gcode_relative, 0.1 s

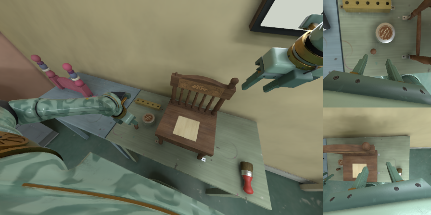R 475 -154 429, 34 7 -94, 21 -98 0, 52. L 369 293 135, 29 -8 -95, -26 -97 1, 52. Base. Head 21 52. Camera 135 26 649, 58 22 -79, 36 -93 0

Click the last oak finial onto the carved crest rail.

T1 G91 G1 X-0.8 Y-0.7 Z-0.1
T2 G91 G1 X0.3 Y3.3 Z-9.0
